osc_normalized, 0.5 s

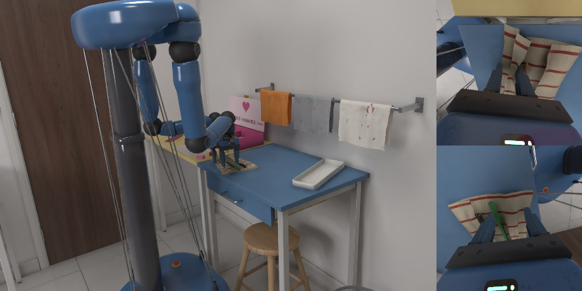R 370 -19 837, 0 0 -100, -99 17 0, 62. L 382 120 810, 0 0 -100, 98 -18 0, 30. Base. Camera -519 -1444 1431, 48 83 -29, 85 -52 -7

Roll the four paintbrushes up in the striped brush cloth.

[0.000, 0.000, 0.000, 0.000, 0.000, 0.000, -0.32, 0.032, -0.007, 0.000, 0.000, 0.000, 0.000, 0.61, 0.000, 0.000, 0.000]
